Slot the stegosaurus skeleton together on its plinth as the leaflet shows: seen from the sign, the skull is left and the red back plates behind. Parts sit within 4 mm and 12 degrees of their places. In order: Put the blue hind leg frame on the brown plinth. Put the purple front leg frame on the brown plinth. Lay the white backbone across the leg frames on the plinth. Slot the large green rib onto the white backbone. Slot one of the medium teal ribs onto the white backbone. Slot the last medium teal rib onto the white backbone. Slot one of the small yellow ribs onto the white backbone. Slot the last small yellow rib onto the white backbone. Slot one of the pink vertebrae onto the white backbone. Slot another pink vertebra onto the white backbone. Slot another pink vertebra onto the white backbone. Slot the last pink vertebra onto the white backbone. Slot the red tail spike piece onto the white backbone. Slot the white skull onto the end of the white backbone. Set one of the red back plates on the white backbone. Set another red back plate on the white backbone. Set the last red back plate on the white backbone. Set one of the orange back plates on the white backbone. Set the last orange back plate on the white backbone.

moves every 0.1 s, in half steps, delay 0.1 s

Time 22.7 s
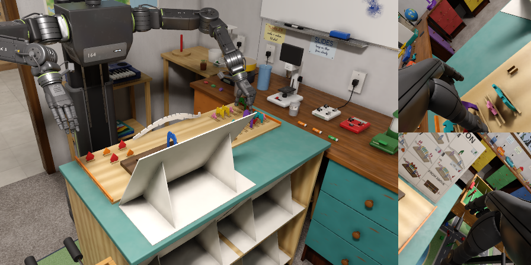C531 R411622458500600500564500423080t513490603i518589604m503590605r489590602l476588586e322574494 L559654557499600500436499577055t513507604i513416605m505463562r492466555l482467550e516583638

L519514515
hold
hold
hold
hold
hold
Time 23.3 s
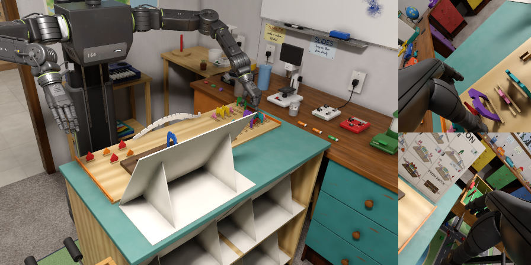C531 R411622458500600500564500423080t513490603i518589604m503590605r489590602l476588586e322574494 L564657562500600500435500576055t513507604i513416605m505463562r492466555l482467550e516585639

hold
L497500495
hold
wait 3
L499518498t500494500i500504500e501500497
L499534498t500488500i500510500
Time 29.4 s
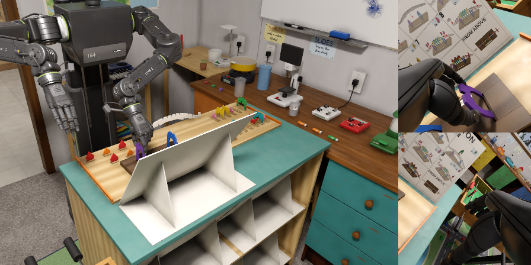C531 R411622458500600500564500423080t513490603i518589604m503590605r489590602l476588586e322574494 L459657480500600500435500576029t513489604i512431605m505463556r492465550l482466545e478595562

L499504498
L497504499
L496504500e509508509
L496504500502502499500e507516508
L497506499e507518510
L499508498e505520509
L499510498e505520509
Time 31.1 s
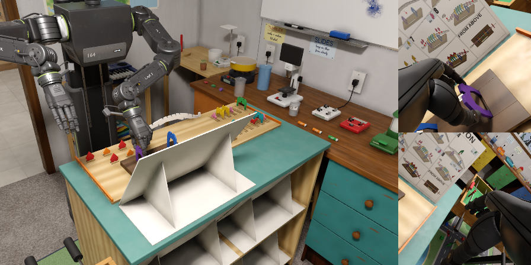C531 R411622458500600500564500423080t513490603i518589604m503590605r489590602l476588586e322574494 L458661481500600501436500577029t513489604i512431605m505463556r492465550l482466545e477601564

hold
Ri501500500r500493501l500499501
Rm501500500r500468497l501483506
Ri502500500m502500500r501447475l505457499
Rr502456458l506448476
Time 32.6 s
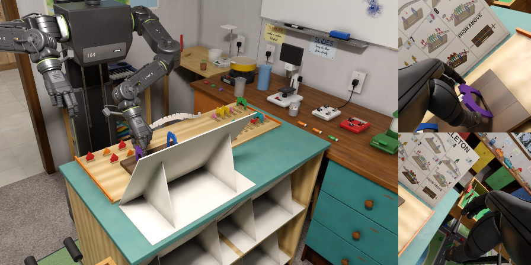C531 R413608462501600501564500423052t513506605i520569605m505572605r492534555l482532550e324570494 L458660481500600501436500577035t512492604i512426606m505463556r492465550l482466545e477601564

R563460591507500492500t500511500i500495500m500490500e542462489 L504490498t500509500i500493500m500500502r500500502l500500501
R571496605509500491500t500504500i500497500m500495500 L506468503t500508500i500496500m500500504l500500502
R573526610509500491500t500503500i500498500m500497500 L522448520m500500505l500500503e547458520
R573546610509500491500t500502500i500497500m500498500 L545438546r500500502e575430537
R572558609509500491500t501513498i499493499m500493498r500500498l501501498 L569440572500500500500e596416560
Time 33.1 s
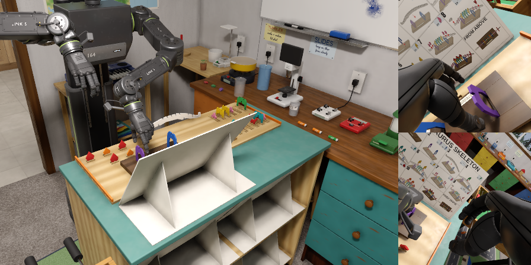C531 R428606482507600505564500423034t513516605i520562605m505562605r492534555l482533550e333565491 L461653484501600500436500577046t512501604i512421606m505464561r492465552l482466548e483596566

R572564609510498490500t500503500i500499500m500498500r499500500l501500500 L585446590m500500501r500500502l500500501e604410578
R571570607510498490500t500498500i500502500m500502500r500500501 L595456601e603418594
R570574603510498490500r500500501l500500501 L598464606r500500502e597436607
R569576602509500491500 L599468608l500500501e587450619
R567578603509500491500e625524491 L599472608r500501501e578462628
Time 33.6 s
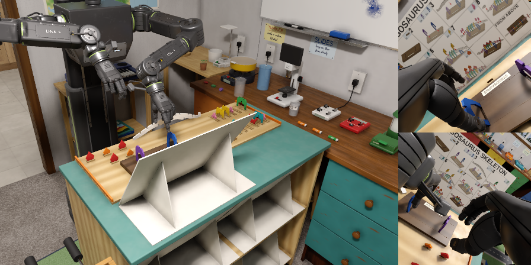C531 R443620504513599511564500423032t513517604i520561605m505562605r492534556l482533550e352565486 L480644503501600499436501577046t512501604i512421606m505464562r492465555l481466549e503581583

R567580603509500491500e631534498 L599476608e569472636
R566580601509500491500e633540506 L602476609l501501501e561478642
R566582601509500491500e637538517 L600480610e551482645
R565584599509500491500e638536528 L600482610
R566584596508500489500e637538539 L600484610
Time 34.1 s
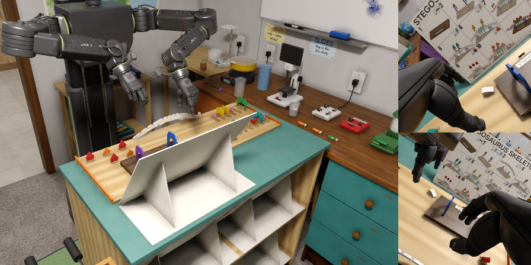C531 R457636525519597516564500423032t513517604i520562605m505562605r492534556l482533550e378572487 L501639525501600499436501577046t512501604i512421606m505464562r492466555l482467550e515577610

R564586597509500491500e637536551 L602486609e516506651
R563588596509500491500e626550557 L602488609
R562592594507500492500e617566564 L602490609
R554588580505500493500e594580560 L602492609
R542578561503500494500e565582549 L599496608501498502500
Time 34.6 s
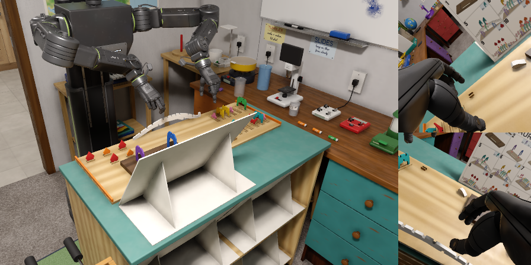C531 R471654545524595521564501423032t513517604i520562605m505562605r492534556l482533550e402583497 L522636548500600500436500577046t512501604i512421606m505464562r492466555l482467550e516578638

R525558539503500494500e540566535 L591502596
R512536518 L574510578
L552514554
L530512529
hold
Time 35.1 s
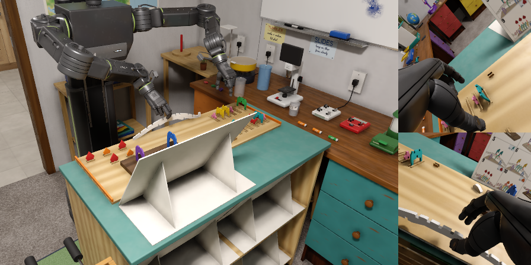C531 R474661550526594522564500423032t513517604i520562605m505562605r492534556l482533550e406592500 L536637563499600500436500577046t512501604i512421606m505464562r492466555l482467550e513580653

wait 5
L498500496
hold
hold
L498500496
hold
hold
Li501499500m500500501
Lt500502500i503496500m500499510
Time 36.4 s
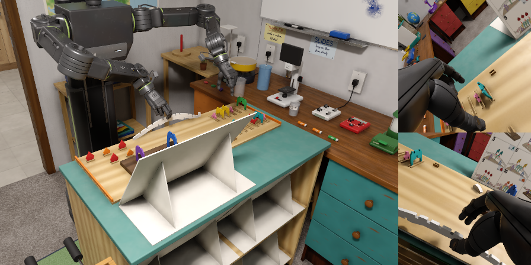C531 R474661550526594522564500423032t513517604i520562605m505562605r492534556l482533550e406592500 L537637563500600500436500576046t512501604i512421606m505464562r492466555l482467550e513580654

Lt500506500i505493500m499490528
Lt500508499i506492499m499465539
Lt500507499i505494499m500454531
Lm501463514
Lm501477501
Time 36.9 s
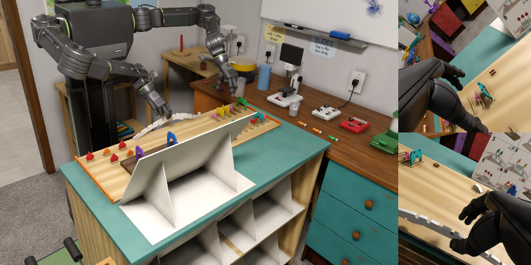C531 R474661550526594522564500423032t513517604i520562605m505562605r492534556l482533550e406592500 L537637563500600500436500576081t512510603i520412605m504421606r492466555l482467550e513580654

hold
hold
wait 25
Re506508506
Re495534503
Re481560499
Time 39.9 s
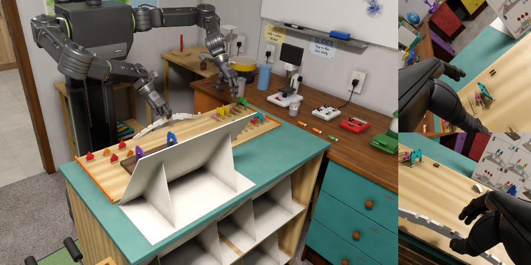C531 R474661550526594522564500423032t513517604i520562605m505562605r492534556l482533550e406592500 L537637563500600500436500576081t512511603i520412605m505411605r492466555l482467550e513580654

Re472578499
R500512496t500505500i500496500m500496500e478572505 Lt500490501i500506500m501506500
R500528496500498500500e491548509 Lt500484501i500511500m501512500
R501538497t500505500i500496500m500496500 Lt500485501i500512500m500513500
R501538497t500504500i500495500m500496500 Lt500488500i500511500m500512500
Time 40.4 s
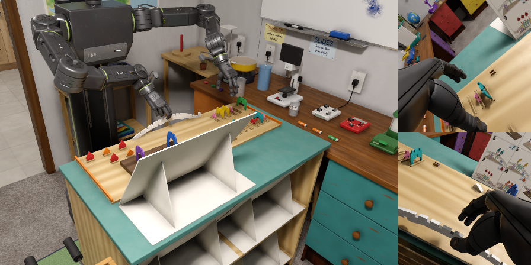C531 R474662550526594522564500423026t513520604i520559605m505559605r492534556l482533550e401604500 L536637563500600500436500576071t512501604i520419605m506417605r492466555l482467550e513580654

R501528497t500504500m500496500 Lt500488500i500513500m500512500
R498518496i500495500m500496500 Lt500494500i500511500m500512500
Rt500503500i500495500m500496500 Lt500495500i500505500m500505500
Rt500504500i500495500m500496500 Lt500501500i501500500m500502500
Ri500495500m500496500 Lt500496500i500502500m500501500l500500499
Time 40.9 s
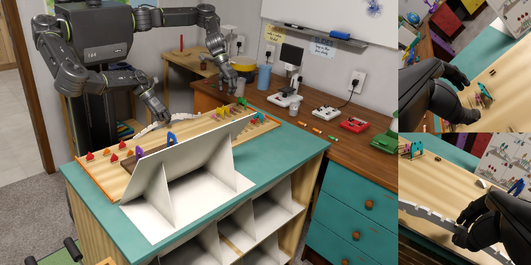C531 R474667550526594522565500424013t513526604i520551605m505553605r492534556l482533550e400607500 L537637563500600500436500576039t512486605i520436605m505434605r492466555l482467550e513580654

R501502497t499504500i500495500m500496500 Lt500499500i500501500m500502500l500500499
Rt499504500i500495500m500496500 L498488496500502500500t500497500i500502500
Rt500504500i500495500m500495500 L494462494t501493499i500504500m500504500r500500499l500500499
Rt500501500m500495500 L484432488499510498500t500499500i499500500m500501500r500500501l500500501
Rt500499500i500499499m500495500 L468408479499520494500t500502500i500499500r500500501
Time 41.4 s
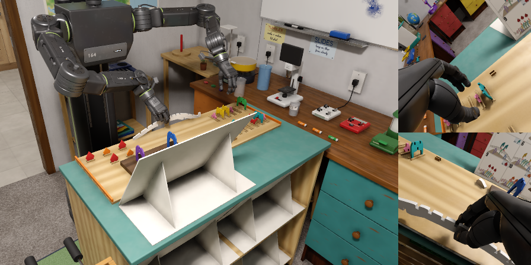C531 R474667550526594522565500424003t512530605i520545606m505547605r492534556l482533550e400607500 L536635563500600500436500577033t513483604i520438605m505437605r492466555l482467549e513580654

R499498498t500505499i499497499m500500499 L446400468500536491500
R499494498t501511497i499496499m500499499r500500498l500500499 L424404457499550489500t500502500
R499474494500496500500t502515495i499494498m500497498l500500498 L411418448498560488500
R499448485500486500500i498492497m500495497r500500497l501500498e497456481 L402434444499564485500e504474482
R497430470501470502500m499494497l501500498 L398448442499566485500
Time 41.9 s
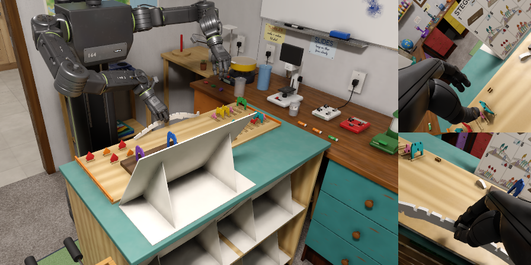C531 R474665550526594522566500424001t513532604i520544606m506546605r492534554l482533549e400604499 L524615556507600498461505592035t513485604i520437605m505437605r492466556l482467550e513574652

R493422454501454502500i498492497r500500498l501500498e450426450 L395460441499568485500
R491426441501440502500r500500498l500500498 L395468441497568486500
R490432435500432500500r500500498l500500498 L394474439497570486500
R492442434502428499500 L397478440497570486500
R492448434502426499500r500500498l500500498 L397484440497570486500
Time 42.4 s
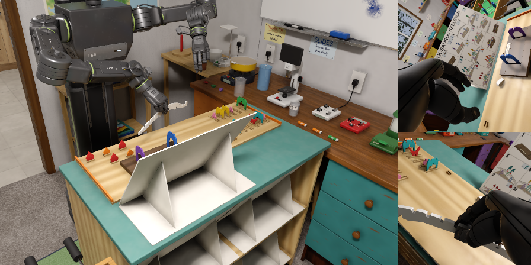C531 R473652542516594528585501448000t512531604i521544606m505545605r492533551l482533546e390592491 L505607546515599492503508600035t513485604i520437605m505437605r492466556l482467550e514570644

R492454434502428499500e472390490 L398490442498568488500e505482438
R492456431502430499500e487402500 L401496442498566488500
R496458429501432497500t502513496r500501499l500501499e479462495 L401502442498566488500
R499460430503432496500 L400510441497568486500
R497466431503430496500 L398524442497568486500
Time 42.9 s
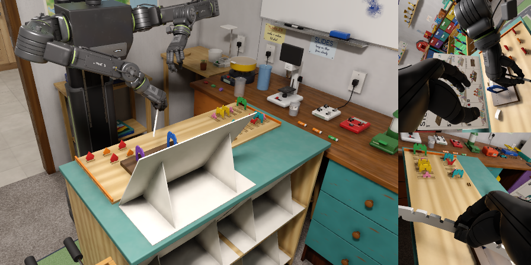C531 R470642528498595532600502500000t512531605i521544606m505545605r492534549l482534544e380576487 L483605534519596481553506585035t513485604i520437605m505437605r492466556l482467550e515566626

R493474436504426498500 L400542441497568486500
R491480441504430498500r500501499l500501499 L410568447498560488500
R491490455504442498500 L427594458497550490500e494540430
R494498467504458498500 L448604471499534494500
L470598482498520496500
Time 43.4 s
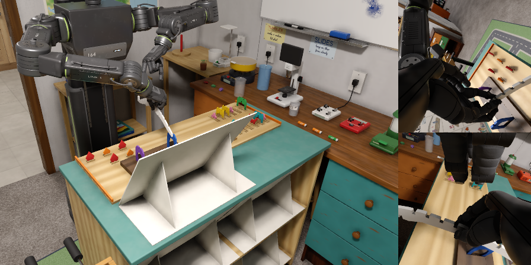C531 R468637517485594530590501544000t512531605i521544606m505545605r492535547l482535543e381587487 L465616524518594472583501555035t513485604i520437605m505437605r492466556l482467550e514571609

Rr499501499 L484576491499510498500
R499504494500496500500 L493546495
hold
L498510496
hold
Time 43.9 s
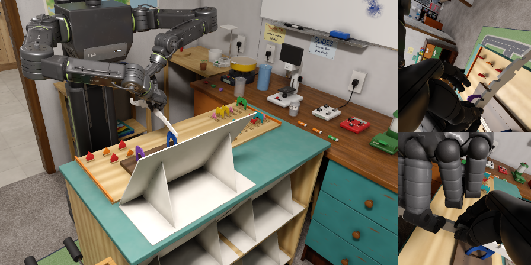C531 R467637515483594529586500550000t512531605i521544606m505545605r491536547l482535543e382588488 L462628523517594470587500550035t513485604i520437605m505437605r492466556l482467550e513575606

hold
L497524495498490501500t500498500i500502500m500502500
L493542492494480501500t500495500i500505500m500505500
L493552492494482501500i500505500
L494546494496488500500t500495500i500505500m500505500
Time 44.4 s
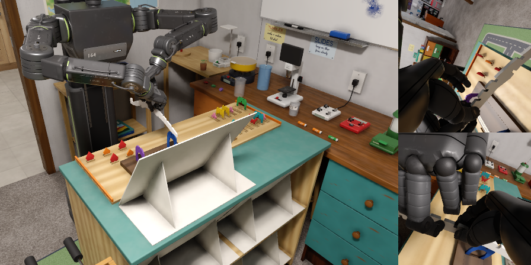C531 R467637515483594529586500550000t512531605i521544606m505545605r491536547l482535543e382588488 L462631522518594470584501554031t513483604i520439605m505439605r492466556l482467550e513577606

L496536497t500496500i500505500m500505500
L499526498t500496500i500505500m500505500
L499518498t500496500i500505500m500505500e500504504
Re505492502 Lt500496500i500505500m500505500
Lt500496500i500505500m500505500
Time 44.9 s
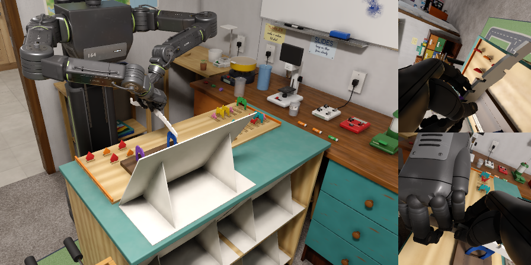C531 R467637515483594529586500550000t512531605i521544606m505545605r491536547l482535543e382588488 L461637522520593469581502558017t513476604i520447605m505447605r492466556l482467550e513580605

Lt500496500i500506500m500505500
Lt500495500i500506500m500505500
L501504497t500495500i500506500m500505500
Lt500495500m500505500
Lt500497499i499503499m500501499
